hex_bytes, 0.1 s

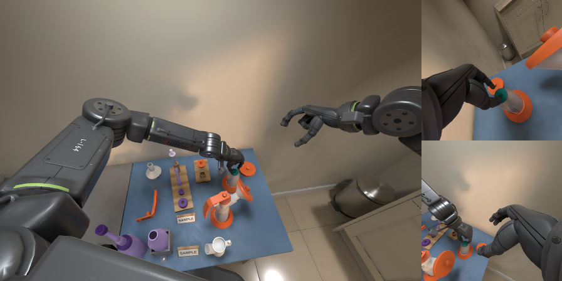R 219 327 311, -46 89 -3, -19 -7 98, 59, tips 13 3 105, 20 75 105, 6 75 105, -8 34 55, -18 33 50. L 99 593 360, 4 100 -5, -92 2 -40, 12, tips 13 -22 105, 13 -56 106, 6 -38 59, -9 -34 54, -18 -33 47. Base. Camera 726, 0 76 65, 100 0 0

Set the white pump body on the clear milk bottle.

8008008008008008004348008008008008008008008008008008008008008008008018027B7800800800D78800800800800800800800800800800800800800800800800800800
